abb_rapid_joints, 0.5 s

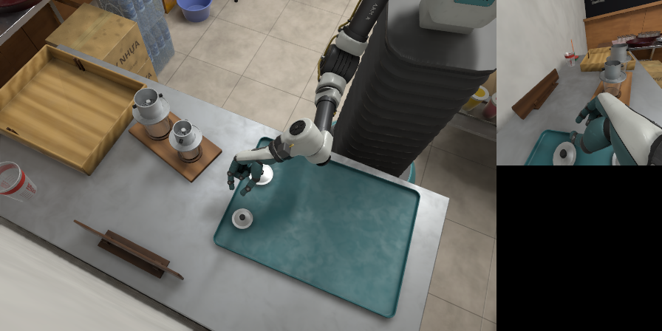R joints 19 16 77 -35 -68 126, 556 -484 103, 69 -20 -69, -28 -96 1, 8, tips 15 31 124, 15 63 125, 7 44 74, -10 40 66, -21 39 60. Torso joints 379. Base. Camera 902 -380 943, -44 -10 -89, -21 98 0
MoveAbsJ [19.4,16.0,77.2,-35.4,-68.1,126.3], vmax, fine, tool0;
g_MoveTo 7.6;
Set_thumb [15.2,30.7,124.2];
Set_index [15.2,62.9,125.2];
Set_middle [6.6,43.6,73.9];
Set_ring [-9.9,40.3,65.8];
Set_little [-21.5,39.4,59.5];
Set_torso [379.3];
Set_base [0.0,0.0,0.0];

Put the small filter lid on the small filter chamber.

MoveAbsJ [19.7,12.4,69.8,-40.3,-59.3,129.7], vmax, fine, tool0;
g_MoveTo 7.7;
Set_thumb [15.3,30.7,124.3];
Set_index [15.0,62.7,125.1];
Set_middle [6.6,43.8,73.4];
Set_ring [-9.9,40.3,65.7];
Set_little [-21.0,39.5,59.6];
Set_base [0.0,0.1,0.0];
